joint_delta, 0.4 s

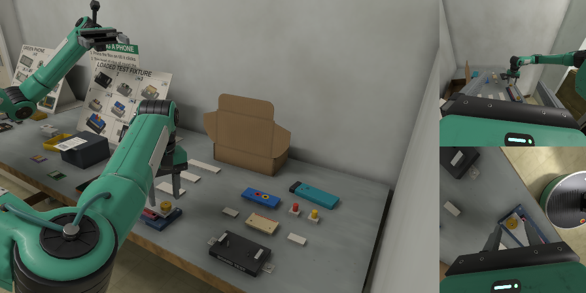R joints 60 47 -64 105 -109 97 148, 567 -254 72, 0 0 -100, -99 11 0, 50. L joints 46 32 -12 95 118 -80 134, 605 173 380, -1 -100 -8, -100 1 -2, 110. Torso joints 620. Camera 317 -842 517, 52 73 -44, 82 -57 1

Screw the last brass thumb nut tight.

R519554534640462499568500
